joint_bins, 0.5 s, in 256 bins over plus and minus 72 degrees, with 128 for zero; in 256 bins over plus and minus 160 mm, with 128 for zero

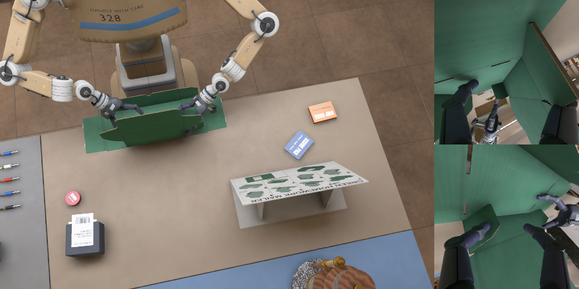R joints 42 37 -61 114 -45 -32 19, 395 -63 76, 38 61 -69, -41 78 47, 61, tips 0 -39 146, 0 39 147. L joints 51 48 -90 99 -8 -1 -60, 418 109 36, 38 -76 -52, 91 22 34, 104, tips 0 61 146, 0 -60 147. Torso joints 481. Base. Camera 1040 119 1545, -32 7 -94, 20 98 1

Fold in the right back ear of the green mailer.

129 121 128 124 128 122 135 118 128 128 128 128 128 128 128 128 128 128 128 128 128 235 128 129 128 128 128 127 128 128 128 128
